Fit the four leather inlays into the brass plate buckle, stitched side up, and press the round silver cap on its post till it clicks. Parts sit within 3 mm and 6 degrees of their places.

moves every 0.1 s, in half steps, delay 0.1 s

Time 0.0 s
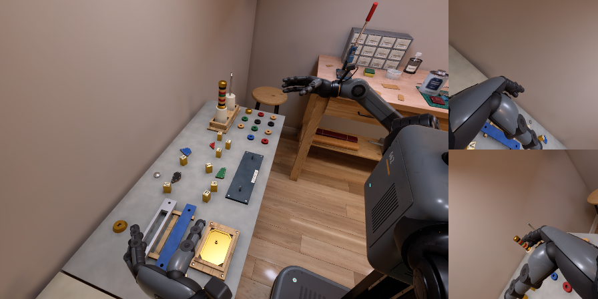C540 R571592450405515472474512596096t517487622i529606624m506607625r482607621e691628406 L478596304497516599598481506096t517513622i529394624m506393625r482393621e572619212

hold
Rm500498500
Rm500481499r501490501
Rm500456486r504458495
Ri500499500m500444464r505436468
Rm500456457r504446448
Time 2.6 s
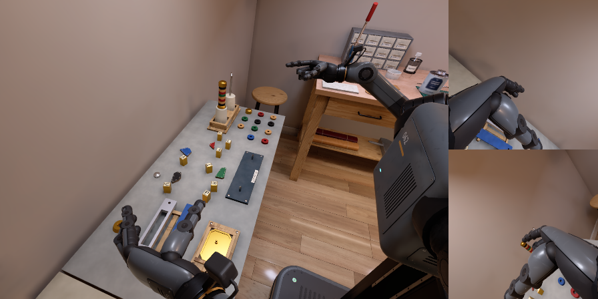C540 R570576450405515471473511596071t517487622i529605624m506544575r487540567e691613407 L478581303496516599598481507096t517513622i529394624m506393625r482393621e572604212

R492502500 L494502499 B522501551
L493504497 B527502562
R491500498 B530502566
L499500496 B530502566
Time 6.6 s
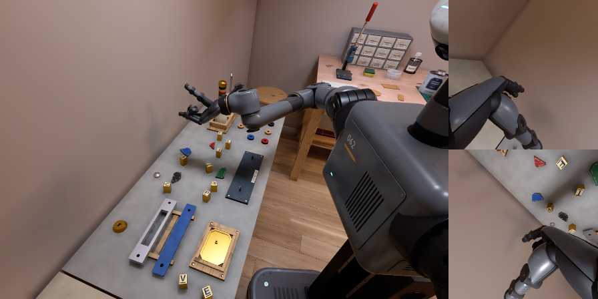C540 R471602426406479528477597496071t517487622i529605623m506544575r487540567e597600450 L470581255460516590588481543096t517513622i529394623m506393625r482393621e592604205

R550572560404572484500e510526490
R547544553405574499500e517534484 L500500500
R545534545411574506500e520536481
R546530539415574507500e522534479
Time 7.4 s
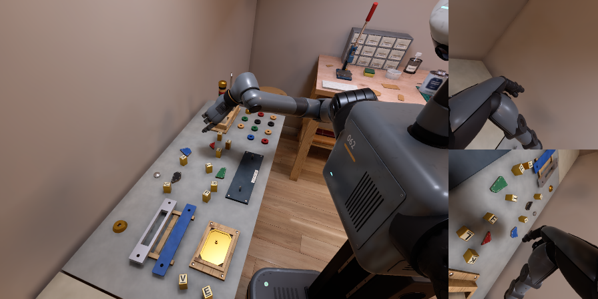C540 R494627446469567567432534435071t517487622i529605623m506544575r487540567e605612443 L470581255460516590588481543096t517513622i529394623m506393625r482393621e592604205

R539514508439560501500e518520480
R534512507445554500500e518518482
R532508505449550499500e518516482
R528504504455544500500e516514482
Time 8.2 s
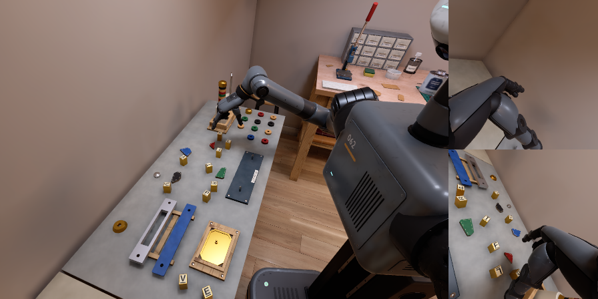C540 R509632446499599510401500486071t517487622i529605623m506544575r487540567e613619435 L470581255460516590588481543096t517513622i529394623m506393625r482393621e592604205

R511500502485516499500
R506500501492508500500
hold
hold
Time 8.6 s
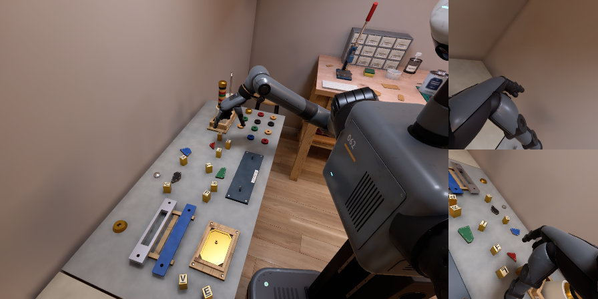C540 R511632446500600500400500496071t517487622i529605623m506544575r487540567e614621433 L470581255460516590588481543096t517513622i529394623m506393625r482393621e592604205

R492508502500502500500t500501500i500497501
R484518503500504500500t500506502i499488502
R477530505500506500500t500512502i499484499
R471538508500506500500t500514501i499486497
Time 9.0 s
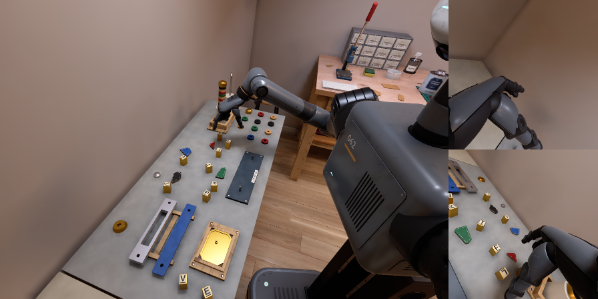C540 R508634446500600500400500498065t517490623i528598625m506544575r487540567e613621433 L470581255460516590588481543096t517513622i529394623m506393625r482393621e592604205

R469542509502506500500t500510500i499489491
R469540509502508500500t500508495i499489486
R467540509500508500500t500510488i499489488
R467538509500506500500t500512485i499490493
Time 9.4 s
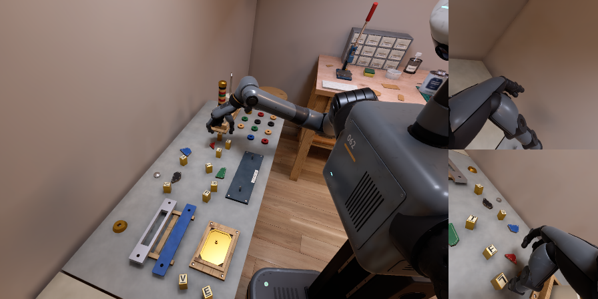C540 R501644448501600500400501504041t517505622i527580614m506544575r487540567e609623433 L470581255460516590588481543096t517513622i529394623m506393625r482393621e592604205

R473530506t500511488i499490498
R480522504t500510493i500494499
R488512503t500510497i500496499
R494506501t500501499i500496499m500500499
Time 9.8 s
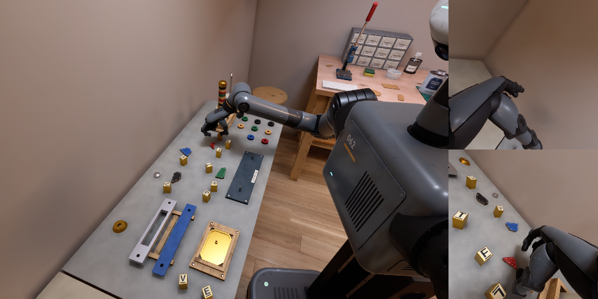C540 R496650450501600500400501506022t517519608i526569609m506544575r487540567e605624433 L470581255460516590588481543096t517513622i529394623m506393625r482393621e592604205

Rt500499500i500499500m500500501
R498500500t500501500m500500501
Rm500500501
Rt500504500
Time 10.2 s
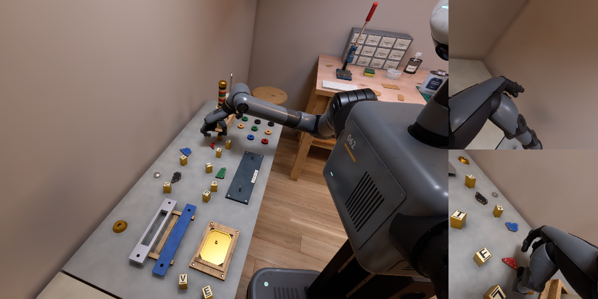C540 R495650450501600500400501506018t517521608i526568609m506544575r487540567e604625433 L470581255460516590588481543096t517513622i529394623m506393625r482393621e592604205

Rt500501500i500498500m500500499
Rt500502500i500500501
Ri500498500
Ri500501500
hold
R500508498
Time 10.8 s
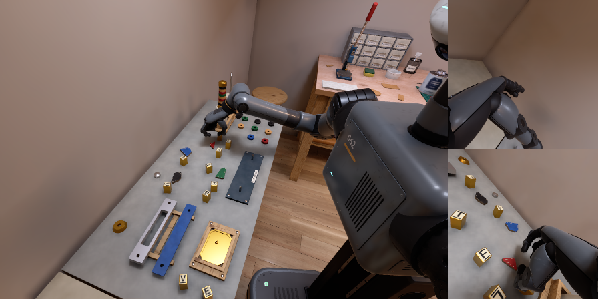C540 R495650450501600500400501506014t517525607i526567609m506544575r487540567e604625433 L470581255460516590588481543096t517513622i529394623m506393625r482393621e592604205

R497516497500496500500t500499500i500501500
R497522495500494500500
R496528493500494500500
R494532493500494502500
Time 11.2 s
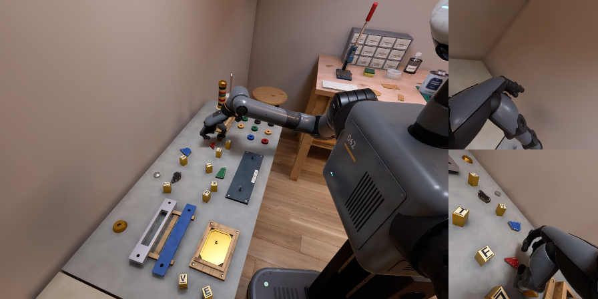C540 R495654449501600500400501503016t517524607i526568609m506544575r487540567e604625433 L470581255460516590588481543096t517513622i529394623m506393625r482393621e592604205

R495534495500494502500
R499532496500496500500
R500526498
R500518500500498500500
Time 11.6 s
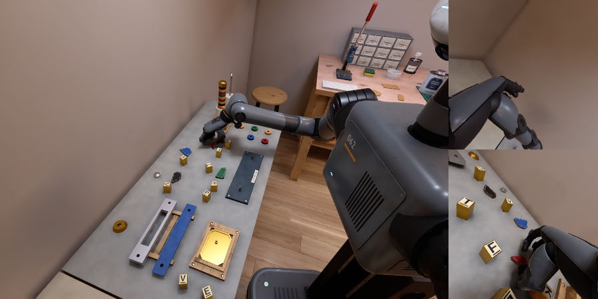C540 R494661448500600500400500499016t517524607i526568609m506544575r487540567e604626432 L470581255460516590588481543096t517513622i529394623m506393625r482393621e592604205

R500512500
R500508500
R500506500
hold
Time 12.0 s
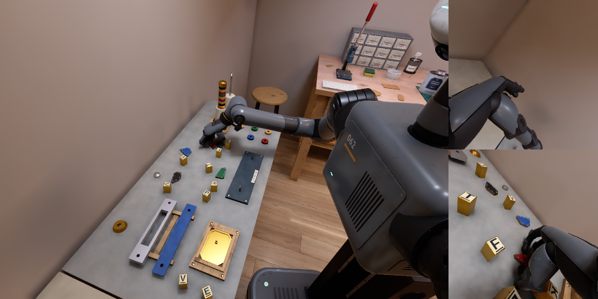C540 R494664448500600500400500498016t517524607i526568609m506544575r487540567e604627431 L470581255460516590588481543096t517513622i529394623m506393625r482393621e592604205

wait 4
R500502500
R500504500
hold
hold
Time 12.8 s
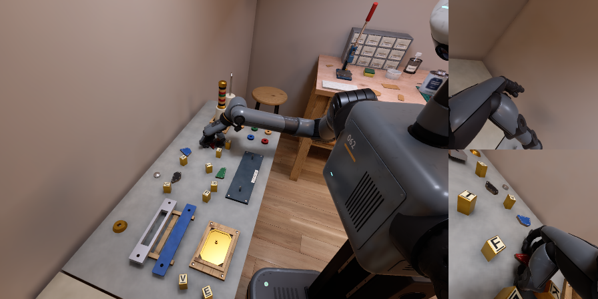C540 R494665448500600500400500498016t517524607i526568609m506544575r487540567e604627431 L470581255460516590588481543096t517513622i529394623m506393625r482393621e592604205

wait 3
R500500502t500505500i500495500
hold
hold
Ri500495500
Rt500501500i500495500
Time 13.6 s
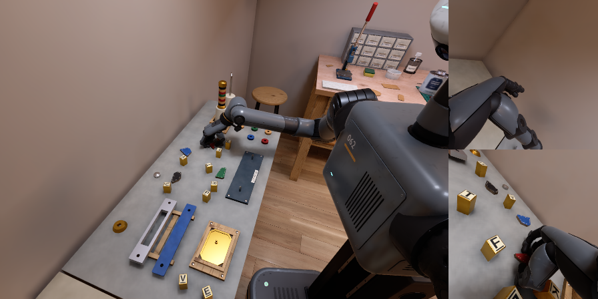C540 R494665448500600500400500498009t517528608i526564609m506544575r487540567e604627431 L470581255460516590588481543096t517513622i529394623m506393625r482393621e592604205

Rt500501500
Rt500498500i500499500
Rt500501499i500499499m500500499r500500499
Rm500500497r500500497
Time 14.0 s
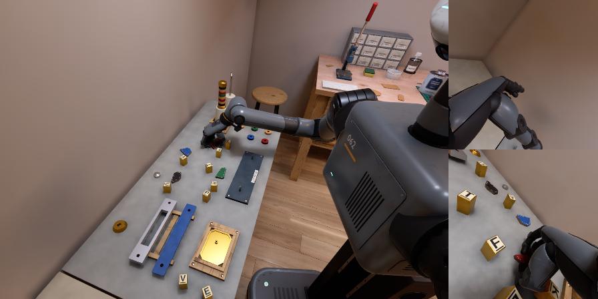C540 R494665448500600500400500498008t517528608i525560609m506544575r487540567e604627431 L470581255460516590588481543096t517513622i529394623m506393625r482393621e592604205

Rt500503499i500498499
Rm500500497r500500497
Rm500500497r500501498
Ri500497499r500501498
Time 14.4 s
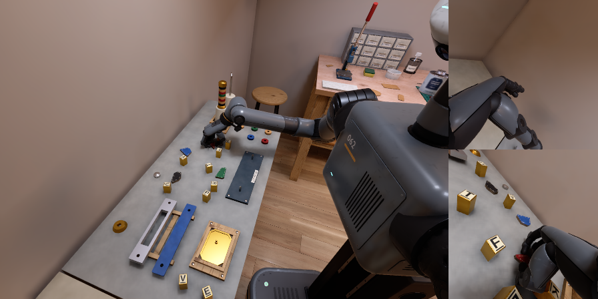C540 R494665448500600500400500498007t517529607i525560609m506544571r487540563e604627431 L470581255460516590588481543096t517513622i529394623m506393625r482393621e592604205

hold
hold
R500498500
R500492500
R500482498
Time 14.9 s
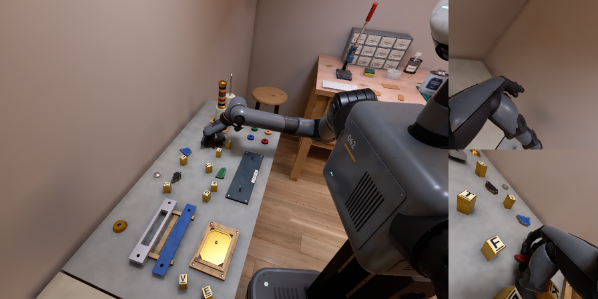C540 R494665448500600500400500498006t517529607i525560609m506544569r487541562e604627431 L470581255460516590588481543096t517513622i529394623m506393625r482393621e592604205

R499474496t500502500i500498500
R501462496
R500452490500498500500t500501501i500499501m500500506r500499505
R500446471500484500500t500504501i500496501
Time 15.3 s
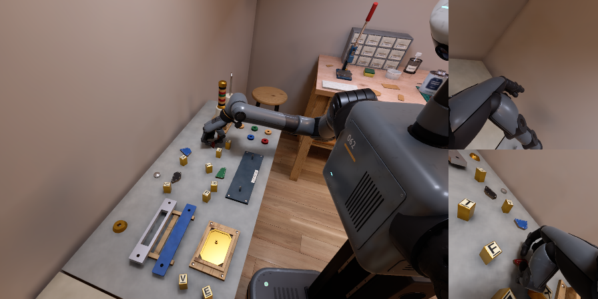C540 R494659448500600500400500498003t517531607i525557608m506544569r487541562e604626432 L470581255460516590588481543096t517513622i529394623m506393625r482393621e592604205

R500448453500468500500t500505501
R500466434498450498500t500505500i500495500
R501488430498446498500t500505500i500496500
R501500459500468500500t500504500
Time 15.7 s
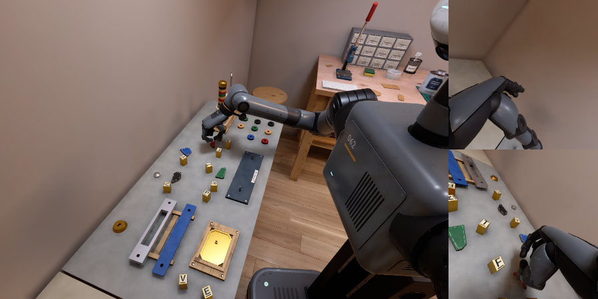C540 R494649438500600500403500475000t517536608i524553609m506544575r487540567e602622436 L470581255460516590588481543096t517513622i529394623m506393625r482393621e592604205

Rt500504500
Rt500505500
Rt501502498i500497498m500500499r500500499
R500500502500502500500t501500499i500499499
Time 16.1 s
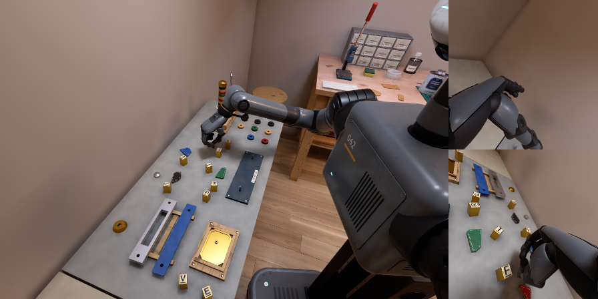C540 R494648432500600501408500462000t517539608i524551610m506544575r487540567e601621437 L470581255460516590588481543096t517513622i529394623m506393625r482393621e592604205

R499500506500506500500t500493499i500506499
R499500513500510500500t500488501i502515500r500500501
R500502520500516500500t500487500i502516500m500500501
R502502526500522500500t500490500
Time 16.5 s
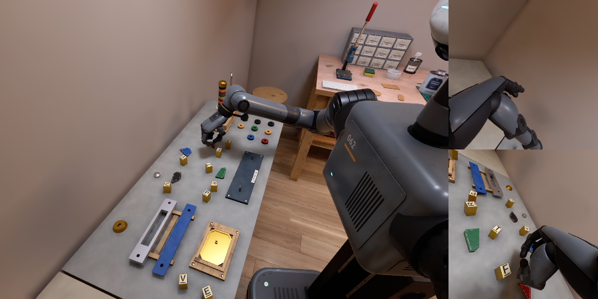C540 R494648434500600501406500466000t517534608i525556609m506544574r487540566e602622437 L470581255460516590588481543096t517513622i529394623m506393625r482393621e592604205

R501502533500526500500
R500504537500528500500i500502500
R499504539500528500500
R499506539500526500500
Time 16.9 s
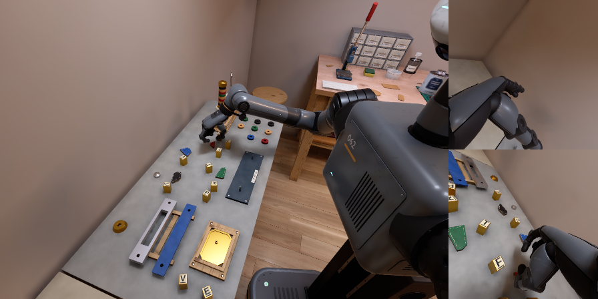C540 R494649441500600500401500484015t517525608i526568609m506544575r487540567e603623436 L470581255460516590588481543096t517513622i529394623m506393625r482393621e592604205

R499510539500522500500
R500512535502516500500
R500514529502510500500
R500512520
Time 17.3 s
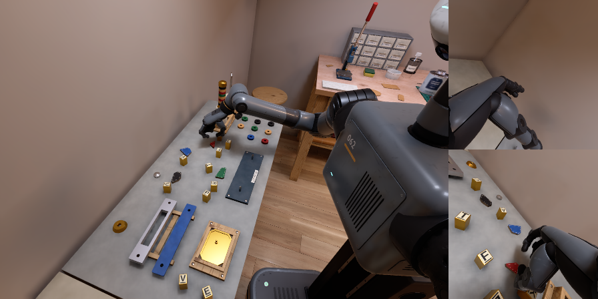C540 R494651449501600500400501501015t517525608i526568609m506544575r487540567e603624435 L470581255460516590588481543096t517513622i529394623m506393625r482393621e592604205

R501506512
R501502504
hold
R500500500
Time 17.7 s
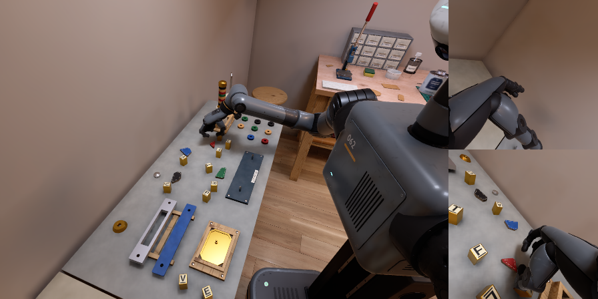C540 R494653452500600500400500502015t517525608i526568609m506544575r487540567e603624435 L470581255460516590588481543096t517513622i529394623m506393625r482393621e592604205

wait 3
R502508498500498500500
R501514494498496500500
R500522492498492500500
R500526490500490502500
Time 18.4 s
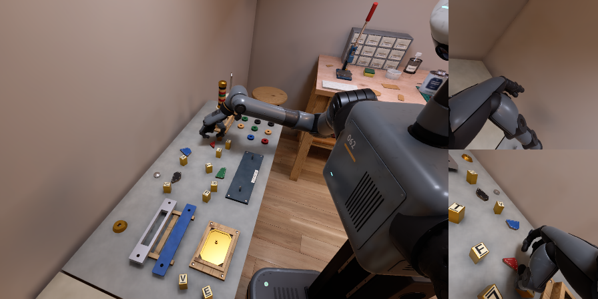C540 R494654452500600500400500501015t517525608i526568609m506544575r487540567e603624434 L470581255460516590588481543096t517513622i529394623m506393625r482393621e592604205

R500524492500492502500
R501522496500494500500
R501522496
R499522496500498500500
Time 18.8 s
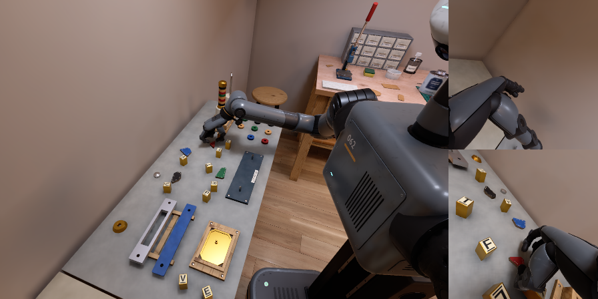C540 R494660450500600500400500495015t517525608i526568609m506544575r487540567e604625433 L470581255460516590588481543096t517513622i529394623m506393625r482393621e592604205

R500520500
R500514500
R500508500
R500504500
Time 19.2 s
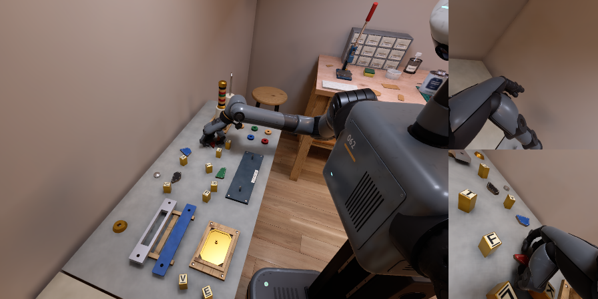C540 R494664450500600500400500494015t517525608i526568609m506544575r487540567e604626432 L470581255460516590588481543096t517513622i529394623m506393625r482393621e592604205

R500502500
R500502500
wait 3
R500502500
R500504500
hold
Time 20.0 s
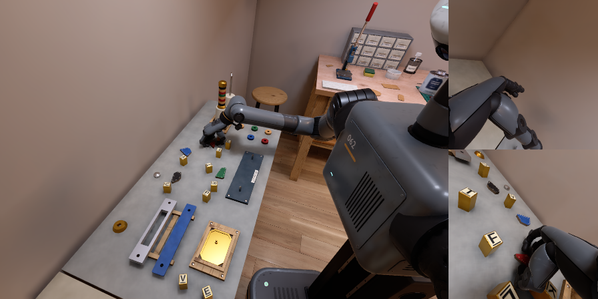C540 R494665450500600500400500494015t517525608i526568608m506544575r487540567e604626432 L470581255460516590588481543096t517513622i529394623m506393625r482393621e592604205

R502504500i500501501
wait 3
R502502500500498500500t500505500i499496501
R502502502
R500502502500498498500i499495500
Ri499495500
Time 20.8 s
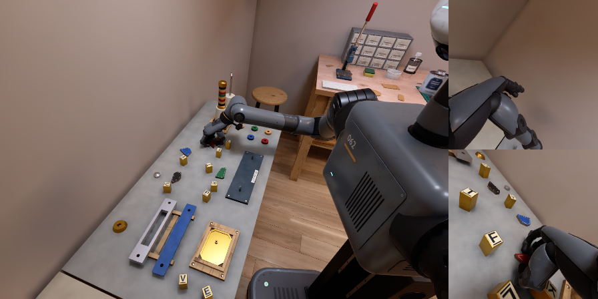C540 R494665450499600500400499493010t517528608i526565609m506544575r487540567e604626432 L470581255460516590588481543096t517513622i529394623m506393625r482393621e592604205

Rt500501500i499495500
Rt500501500i500495500
Rt500498500i500499500
Rt500500499i500499499m500500498r500500498
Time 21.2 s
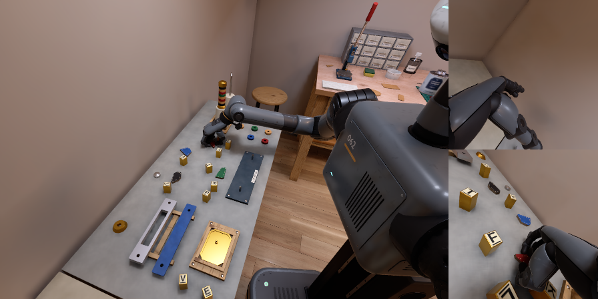C540 R494665450500600500400500493007t517529608i525561609m506544575r487540567e604626433 L470581255460516590588481543096t517513622i529394623m506393625r482393621e592604205

Rm500500497r500500497
Rt501503499i500498499
Rm500500497r500500497
Rm500500497
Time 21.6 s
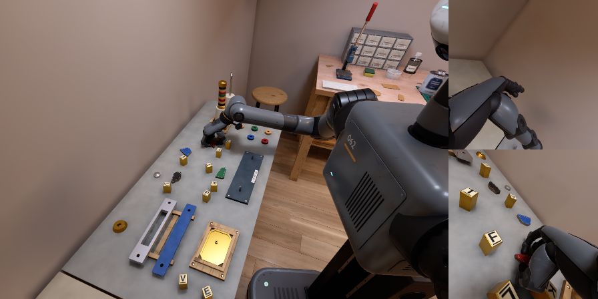C540 R494665450500600500400500493007t517529607i525560608m506544572r487540564e604626433 L470581255460516590588481543096t517513622i529394623m506393625r482393621e592604205

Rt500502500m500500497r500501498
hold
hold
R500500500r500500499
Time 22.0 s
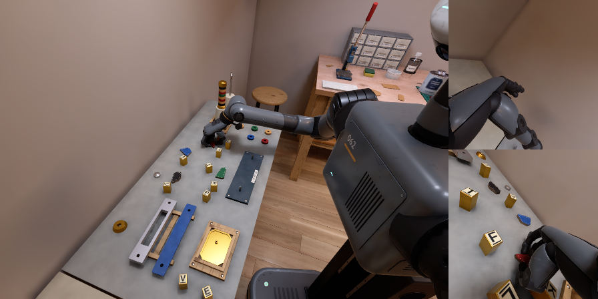C540 R494665450500600500400500493006t517529607i525561608m506544569r487541562e604626433 L470581255460516590588481543096t517513622i529394623m506393625r482393621e592604205

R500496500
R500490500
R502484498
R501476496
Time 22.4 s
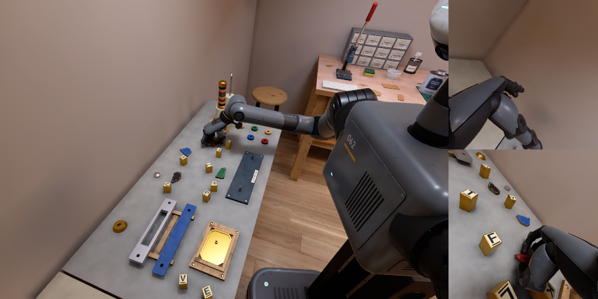C540 R494664450500600500400500493006t517529607i525561609m506544569r487541561e604625433 L470581255460516590588481543096t517513622i529394623m506393625r482393621e592604205

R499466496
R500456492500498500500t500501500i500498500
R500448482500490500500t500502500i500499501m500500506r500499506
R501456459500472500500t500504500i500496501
